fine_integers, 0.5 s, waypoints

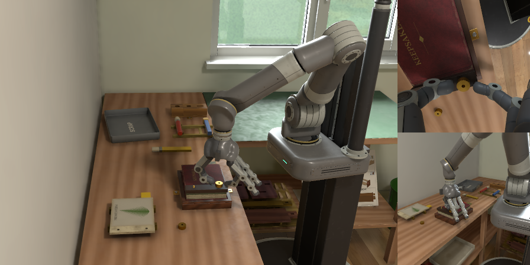R 415 115 78, 0 0 -100, -85 52 0, 33, tips 0 -30 158, 30 125 157, 0 27 160, -30 125 156. Base. Camera 918 1412 913, -28 -86 -42, -95 30 3
41455,11464,7815,-15345,27408,-21,3331,0,-2962,15779,3034,12516,15660,0,2699,16009,-3034,12469,15648,0,0,0

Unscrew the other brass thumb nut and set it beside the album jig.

41420,11407,7831,-15389,27381,-25,1987,0,-2329,15776,3034,12509,15671,0,1891,16008,-3034,12515,15603,0,0,5
